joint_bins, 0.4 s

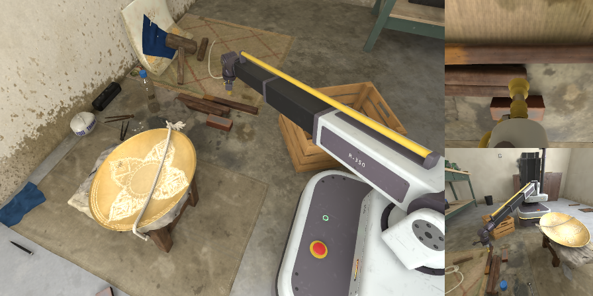R joints 40 73 242 219 0 -73 34, 735 -581 99, 0 0 -100, -96 -27 1, 40. Torso joints 74. Camera 362 324 1023, 24 -52 -82, -92 -40 -2

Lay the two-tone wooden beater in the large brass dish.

129 117 137 138 129 140 126 255 128
